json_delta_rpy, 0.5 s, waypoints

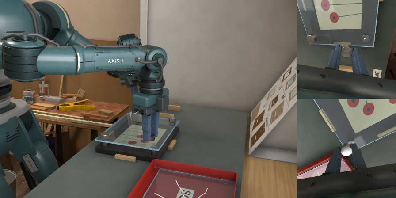R 571 -101 91, 1 1 -100, 27 96 1, 24. L 465 136 100, 27 -5 -96, -91 30 -27, 24. Base. Camera 810 -882 431, -29 91 -28, 95 31 2

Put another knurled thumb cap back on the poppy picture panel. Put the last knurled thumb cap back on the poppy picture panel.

{"right": {"position": {"x": 7.1, "y": 10.4, "z": -8.0}, "rotation": {"roll": 0.0, "pitch": 0.8, "yaw": 32.8}, "grip": 0.00}, "left": {"position": {"x": -34.5, "y": -15.3, "z": -18.8}, "rotation": {"roll": 3.4, "pitch": 16.0, "yaw": 14.4}, "grip": 0.01}, "base": {"forward": -0.2, "left": -0.1, "turn_left": 0.0}}
